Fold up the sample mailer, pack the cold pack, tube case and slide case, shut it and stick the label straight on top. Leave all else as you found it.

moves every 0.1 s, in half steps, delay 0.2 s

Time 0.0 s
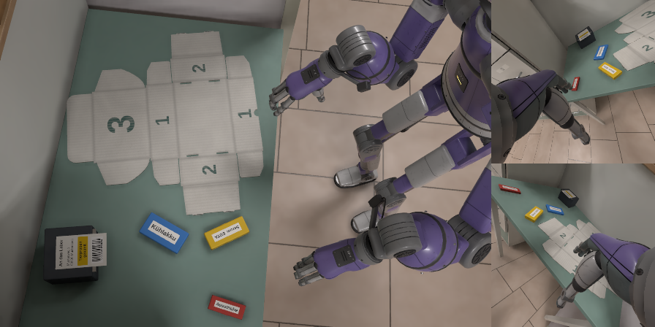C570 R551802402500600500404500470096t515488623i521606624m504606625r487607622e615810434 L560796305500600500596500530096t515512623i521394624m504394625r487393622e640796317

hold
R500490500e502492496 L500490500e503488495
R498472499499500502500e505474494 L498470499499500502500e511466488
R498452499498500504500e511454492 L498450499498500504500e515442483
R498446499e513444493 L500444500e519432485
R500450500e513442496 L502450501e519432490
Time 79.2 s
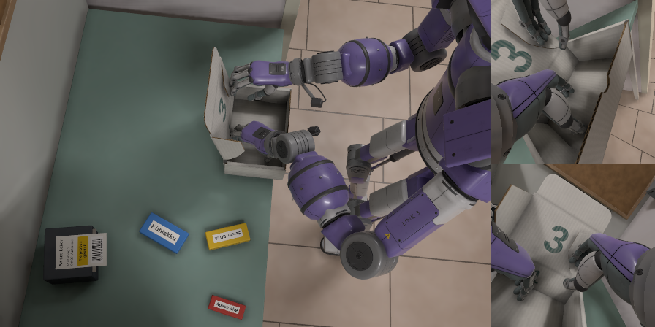C570 R517811413446584494416447508037t515521624i521572625m504573625r487574622e632800442 L527835387495600495571500429073t514495626i521406626m504408626r487404621e579775305

hold
hold
Rm500499500
Rm500497499
L500500500
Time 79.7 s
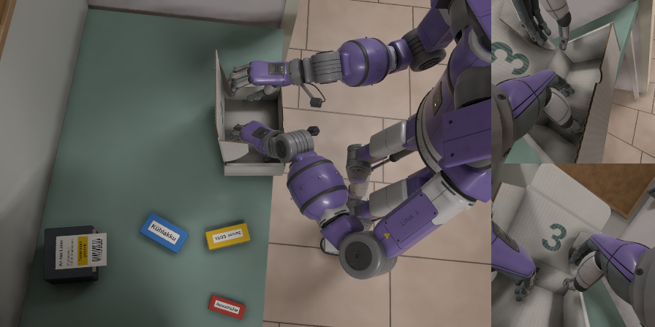C570 R517811413446584494416447508038t515521624i521572625m504576626r487574622e631800442 L526835387495600495570500429071t515493626i521408626m504407626r487404621e579775305

hold
hold
Ri500501500
hold
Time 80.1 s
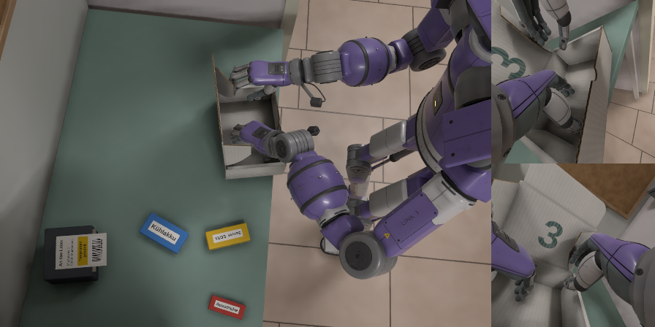C570 R517811413447584494416447508037t515521624i521572625m504573625r487574622e631800442 L526835387495600495571500429071t515493626i521408626m504407625r487404621e579775305

R517498507490496493500e502498535 Lt500502500
R539496516479490484500e510492573 Lt500506499i500497500m500498500r500499500
R550496530472488476500 Lt500509499i500495500m500496500
R544500541473490470500i500499500 Lt500508499i500495500r500499500
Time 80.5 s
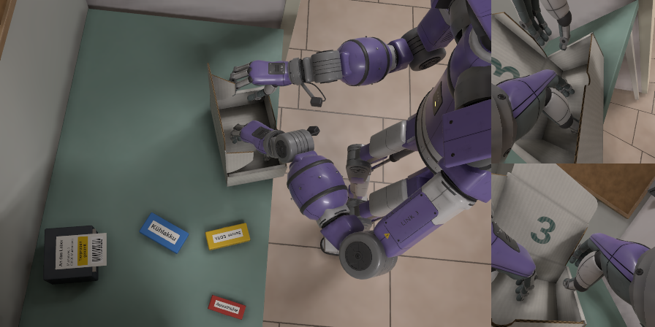C570 R518811413448585491415449508037t515521624i521573625m504573625r487574622e631800444 L526835387495600495571500429071t515494626i521408626m504407625r487404621e579775305

R531504548476492465500 L498506499i500497499
R517504554478494464500 L494516495498500499500
R513498561496498469500 L470516498
R518488570523502474500 L437514499497500496500t500501500
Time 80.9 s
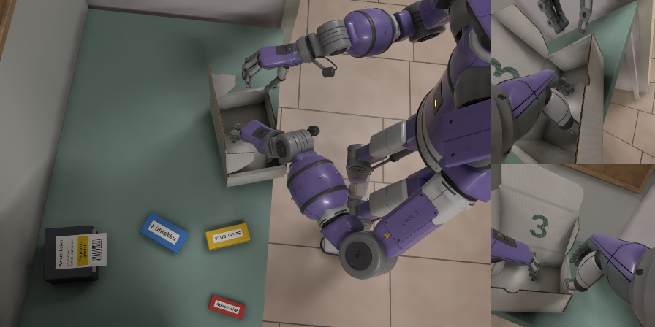C570 R528811420468590471405469510037t515521624i521572625m504573625r487574622e632796463 L526835387495600495571500429084t515503625i521403626m504403625r487403621e579775305

R522486570540502480500 L411514501i500499500
R524492567541496485500 L406514503m499497501
R530504554535482498500 L406514503m498497501
R535516536524468510500 L408514504i500498501m498496501
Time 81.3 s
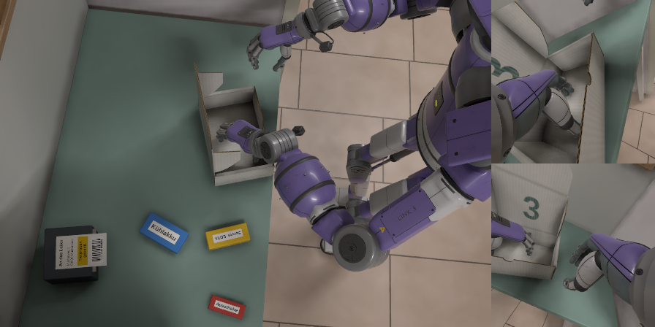C570 R533809435486597482401487508037t515521624i521572625m504573625r487574622e627791474 L515836387495600496570500429084t515504625i521404625m505405625r487403621e573773310

R527518517511472513500 L410514505i499498501
R512510506 L408514504495496497500i499498500m498496501
L430514500m498496501
R496500500500500500500 L461512498m498495501
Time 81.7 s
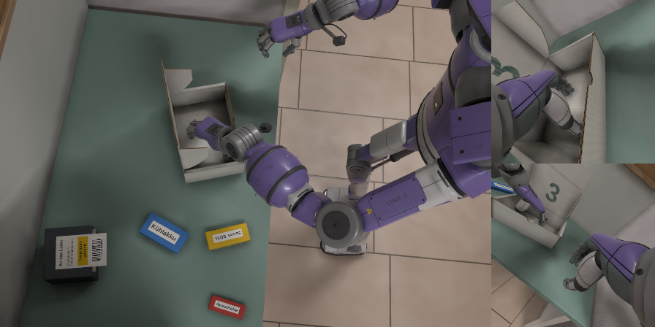C570 R539811443483599497402483489037t515521624i521572625m504573625r487574622e634784485 L496836389495600496570500429086t515504625i521402626m504404625r487403621e564769321

L491478495i500500499
L510426494e489470460
L529390492500492500500m501500500
L555398486501480498500m501502499
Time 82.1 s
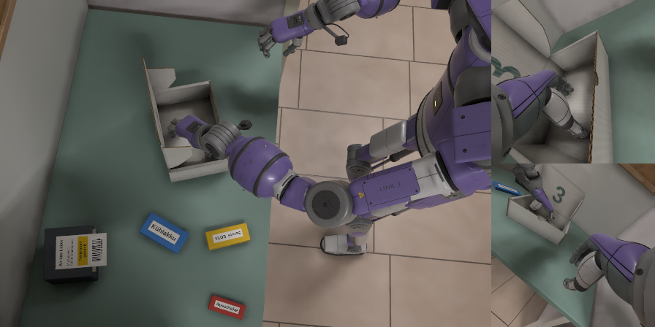C570 R539812444483598498402483488037t515521624i521572625m504573625r487574622e635783486 L487835389496600495571499430088t515504625i520402626m503401626r487403621e560766328

L572424465504468497500m501503500
L579448440505458498500i500501501m501502500
L569472410507456495500
L551486389508458493500
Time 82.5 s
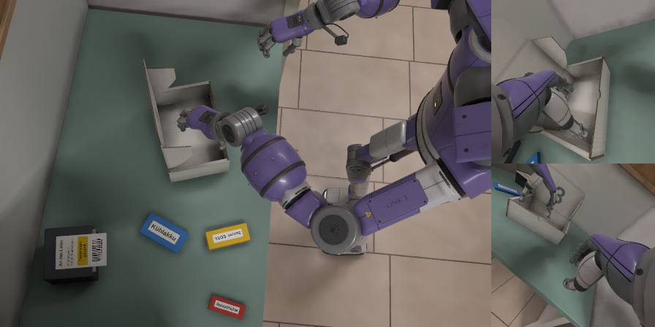C570 R539811444482598497402482488037t515521624i521572625m504573625r487574622e635783486 L496814386496600495579500439087t515504625i521402625m504402625r487403621e562762313

L525494396507454495500
L501500424504450497500e527496465
L486500445503446499500
L479500449502444501500
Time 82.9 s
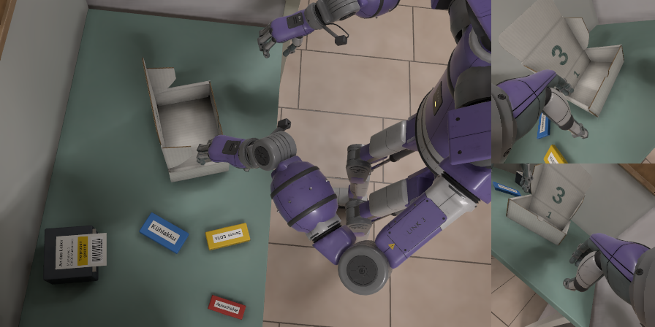C570 R539811443482598497402482488037t515521624i521572625m504573625r487574622e635783486 L507809366499600500595501468086t515504625i521403626m504403626r487403621e574762296

L481502450502446501500
L482500448502444501500
L482500448502444501500
L482500448502444501500
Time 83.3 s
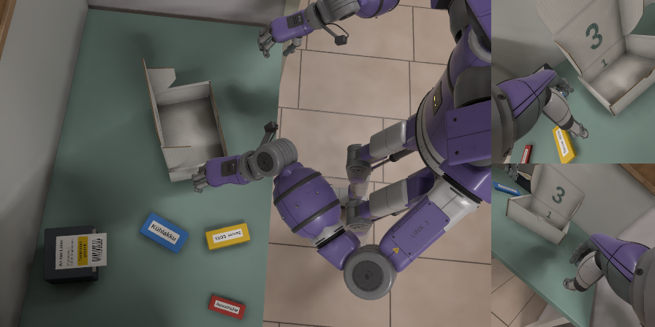C570 R539812444483598497402482488037t515521624i521572625m504573625r487574622e635783486 L504809354499600502600501507086t515504625i521403626m504403626r487403621e576763295

L481500450502444501500e491504513
L483500451502446501500e488502514
L481500450502446501500e488502519
L481500450502446501500
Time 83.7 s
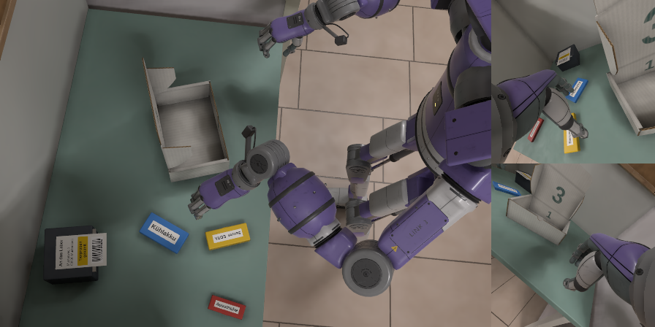C570 R539812444483598497402482488037t515521624i521572625m504573625r487574622e635783486 L500809343497600504588501547086t515504625i521403626m504403626r487403621e575765297

L481498450502446501500
L483500451502446501500
L489500465500462500500
L496500487500484500500
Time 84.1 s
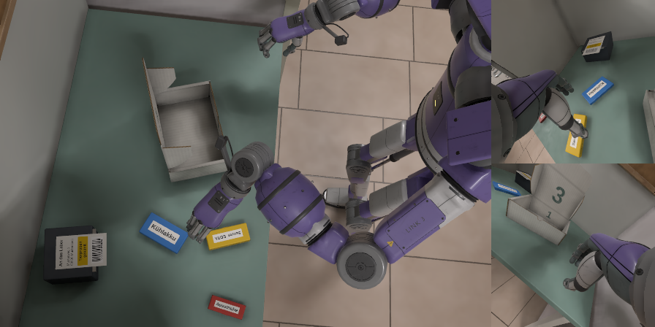C570 R539812444483598498402482488037t515521624i521572625m504573625r487574622e635783486 L496809332495600504563500578086t515504625i521403626m504403626r487403621e573766301

L499500497
hold
hold
hold
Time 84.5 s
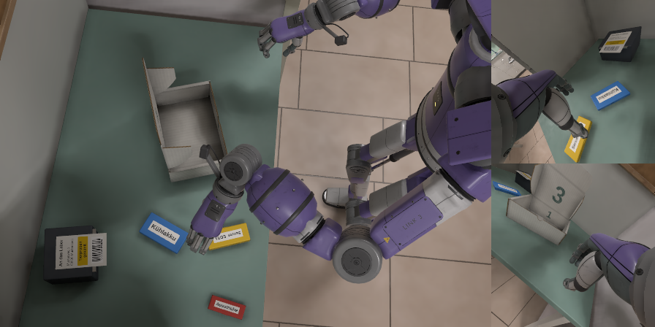C570 R539812444483598497402482488037t515521624i521572625m504573625r487574622e635783486 L495809328494600504548500588086t515504625i521403626m504403626r487403621e571766304

hold
L500498500
R502500501
hold
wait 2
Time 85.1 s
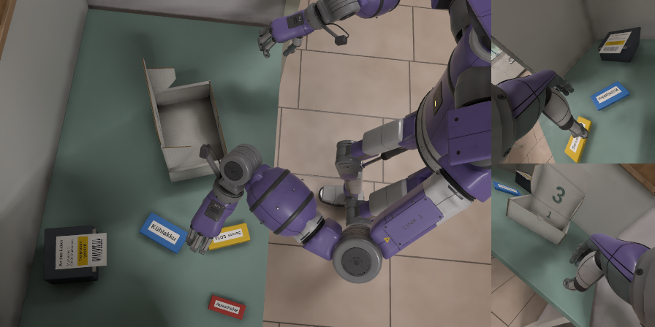C570 R539812444483598498402482488037t515521624i521572625m504573625r487574622e635783486 L495809328494600504549500587086t515504625i521403626m504403626r487403621e571766304

B506500500
B520500500
R496500500 L497502501 B536500500
B547500500
B549500500
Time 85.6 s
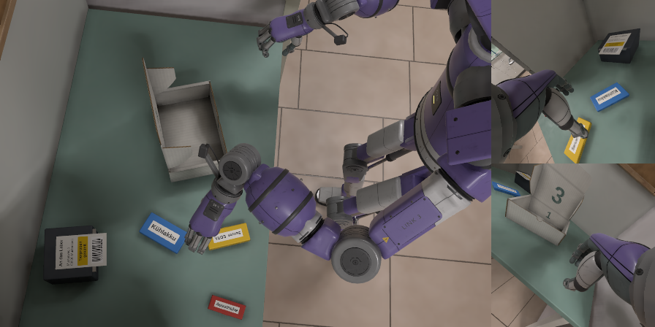C570 R537811444482598498402482488037t515521624i521572625m504573625r487574622e632783486 L493808328493600504549500587086t515504625i521403626m504403626r487403621e568766304

B542500500
B528500500
hold
hold
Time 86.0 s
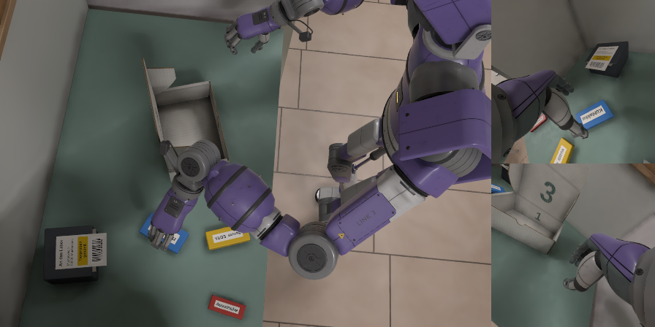C570 R516812446483598497402483488037t515521624i521572625m504573625r487574622e613783488 L472809330494600504549500587086t515504625i521403626m504403626r487403621e549766305

hold
hold
hold
hold
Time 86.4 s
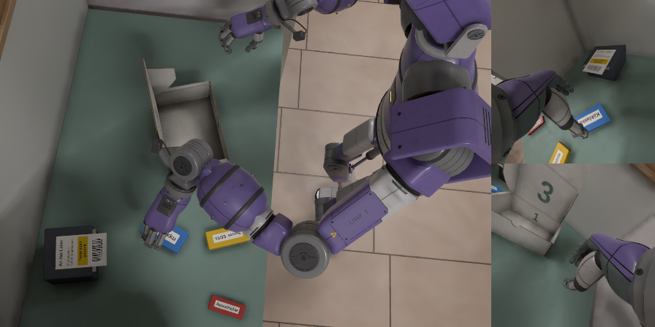C570 R515811446482598497402482488037t515521624i521572625m504573625r487574622e610783488 L470808330494600504549500587086t515504625i521403626m504403626r487403621e546766306

hold
hold
hold
hold
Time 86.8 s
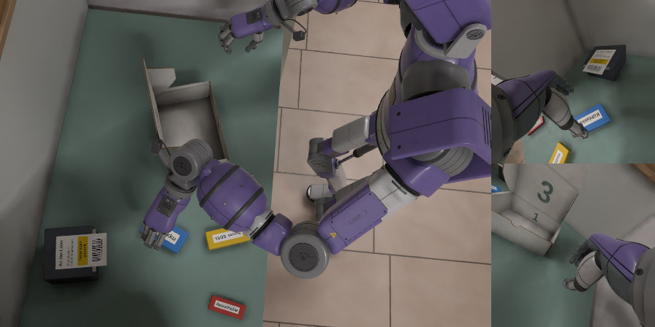C570 R514811446483598497402482488037t515521624i521572625m504573625r487574622e610783488 L470809330494600504549500587086t515504625i521403626m504403626r487403621e546766306

L496552500
L495596502
L497578501
hold
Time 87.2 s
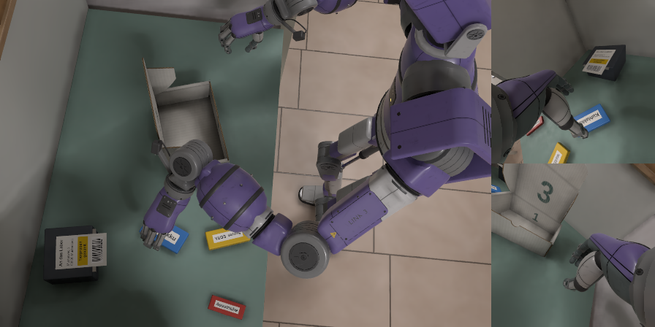C570 R514811446482598497402482488037t515521624i521572625m504573625r487574622e610783488 L469812330494600504549500587086t515504625i521403626m504403626r487403621e547767307

L500502500
hold
hold
hold
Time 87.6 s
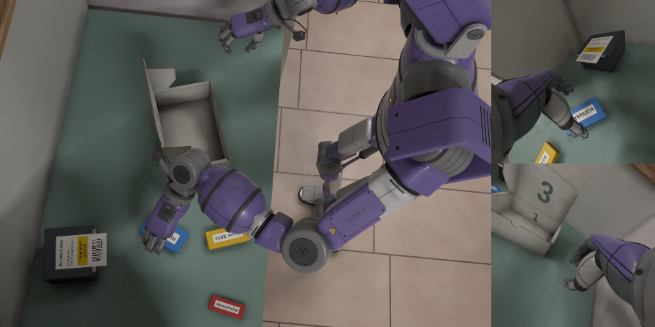C570 R514811446483598497402482488037t515521624i521572625m504573625r487574622e610783488 L469822330494600504549500587086t515504625i521403626m504403626r487403621e548770309

R478500448502496492500t500504500i500495500m500496500r500494500
R454498397503492486500
R440494368503488481500t500504500i500495500m500496500r500494500
R444498374503488481500t500503500i500495500m500496500r500495500
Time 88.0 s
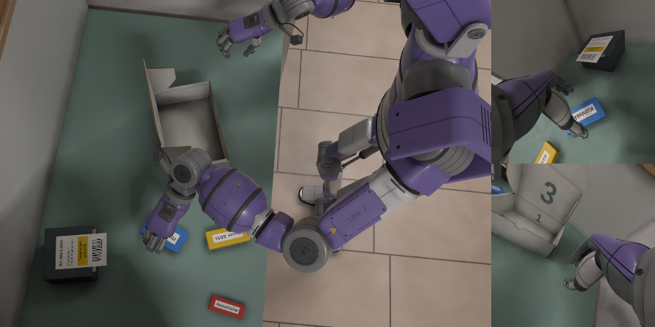C570 R512812439486599498402486486033t515523624i521570625m504571625r487571622e607785485 L469822330494600503549500587086t515504625i521403626m504403626r487403621e548770309

R454520390503490486500t499503500m500496500
R465546416503492490500t499503500m500496500
R481566450501496494500t500504500
R493564483t501507499i500495499
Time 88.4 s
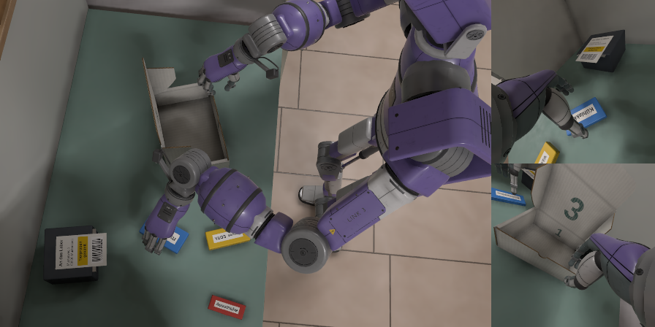C570 R502814414498600500402498478024t515527624i521564625m504566625r487565622e583791466 L469822330494600504549500587086t515504625i521403626m504403626r487403621e548770309

R501544498t500501500i501500500 L500500500
R501516503t500505499i500497499m500498500
R501502503t500498501i500503501m500500501
hold
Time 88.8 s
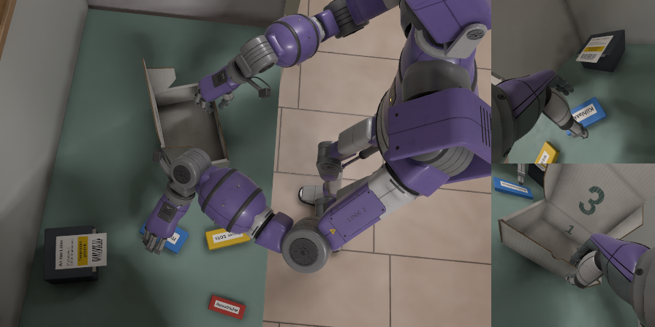C570 R500825410500600500403500477017t515531624i521562625m504564625r487564622e582793460 L469822330494600504549500587086t515504625i521403626m504403626r487403621e548770309

hold
Rt500499500
Rt500506500i500494500m500494500r500494500
hold
Ri500493499m500493499r500494500
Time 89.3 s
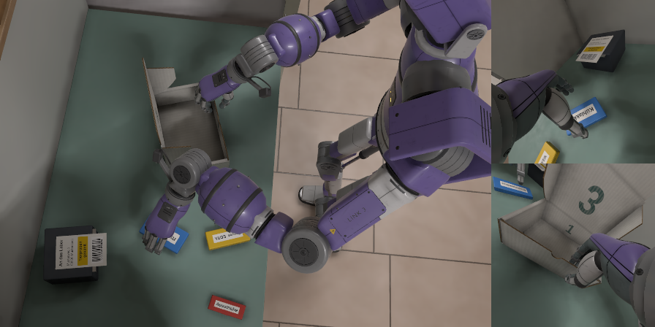C570 R500825410500600500403500477019t515530625i521564626m504564626r487564622e582793460 L469822330494600504549500587086t515504625i521403626m504403626r487403621e548770309

Rt500505499i500493499m500493499r500494500
Rt500505500i500494500r500494500
Ri500495500m500495500r500494499
Rt499500500i500498500m499500500r500495499
